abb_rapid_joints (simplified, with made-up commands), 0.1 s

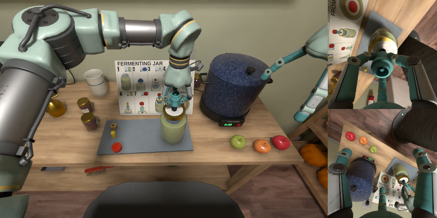R joints 126 61 -88 115 -117 146 91, 356 -319 407, 0 0 -100, 0 100 0, 142, tips 0 -82 147, 71 41 147, -71 41 147. L joints 108 4 -100 83 -104 102 -76, 493 -49 258, 1 1 -100, -50 -86 -2, 26, tips 0 20 145, 18 -11 146, -19 -11 146. Torso joints 462. Base. Camera 106 -3 618, 69 0 -73, -1 -100 0
T_ROB_R: MoveAbsJ [126.0,61.2,-88.1,114.9,-117.3,146.3,91.4], v10, fine, tool0;
T_ROB_R: g_MoveTo 142.1;
T_ROB_R: Set_thumb [0.0,-81.8,146.7];
T_ROB_R: Set_index [70.7,40.8,146.7];
T_ROB_R: Set_middle [-70.7,40.8,146.7];
T_ROB_L: MoveAbsJ [107.7,4.1,-99.6,82.8,-104.4,102.2,-75.6], v10, fine, tool0;
T_ROB_L: g_MoveTo 25.7;
T_ROB_L: Set_thumb [0.0,20.2,145.1];
T_ROB_L: Set_index [17.5,-11.1,146.2];
T_ROB_L: Set_middle [-18.6,-10.8,146.0];
Set_torso [462.4];
Set_base [0.0,0.0,0.0];

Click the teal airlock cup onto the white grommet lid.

T_ROB_L: MoveAbsJ [106.4,4.1,-100.0,83.4,-105.1,101.0,-74.5], v60, fine, tool0;
T_ROB_L: g_MoveTo 22.1;
T_ROB_L: Set_thumb [0.0,-9.8,126.1];
T_ROB_L: Set_index [-20.8,12.2,111.8];
T_ROB_L: Set_middle [20.7,11.6,112.6];
Set_base [0.1,-0.1,0.0];
